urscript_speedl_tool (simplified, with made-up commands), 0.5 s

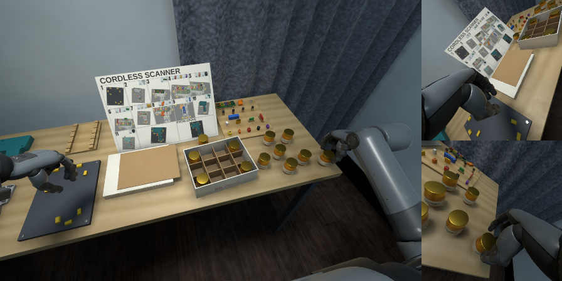R 444 555 442, 0 100 0, -2 0 100, 32, tips 17 13 123, 27 80 125, 6 44 75, -13 40 66. L -390 447 257, 0 100 -2, -29 -2 -96, 20, tips 16 -29 123, 25 -65 125, 6 -65 125, -13 -40 67. Base. Camera 611, 0 74 67, 100 0 0

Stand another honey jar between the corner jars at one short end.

right: speedl(in_tool([0.000, -0.001, 0.008, 0.00, 0.00, 0.00]), a=5)
right: rq_move(208)
right: set_thumb([0.000, 0.023, 0.000])
right: set_index([-0.003, -0.022, 0.000])
right: set_middle([0.000, 0.000, 0.000])
right: set_ring([0.000, 0.000, 0.000])
left: speedl(in_tool([0.000, 0.000, 0.000, 0.00, 0.00, 0.00]), a=5)
left: rq_move(202)
left: set_thumb([0.000, 0.000, 0.000])
left: set_index([0.000, 0.000, 0.000])
left: set_middle([0.000, 0.000, 0.000])
left: set_ring([0.000, 0.000, 0.000])
set_base([0.000, 0.000, 0.000])
